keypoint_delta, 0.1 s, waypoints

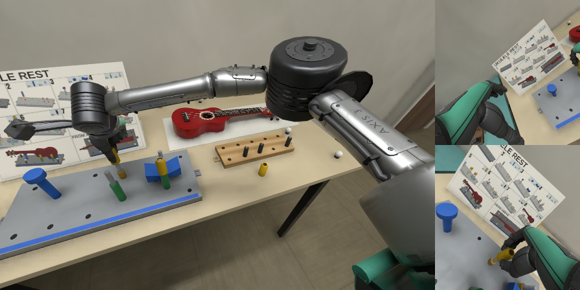R -268 352 326, -3 100 -2, -50 0 87, 16, tips 14 30 125, 24 60 126, 6 62 125, -10 43 56, -22 42 51. L -526 147 139, 1 100 0, 34 0 -94, 96, tips 15 12 123, 21 -106 124, 4 -106 125, -13 -107 122, -28 -104 102. Base. Head -20 36. Camera 472, 3 68 73, 100 -5 0

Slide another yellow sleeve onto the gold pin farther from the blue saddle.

R500505500493501513508501488t502512497i499492498m500495498r500499500l501499501 L500500500499500501499500501 B500500500
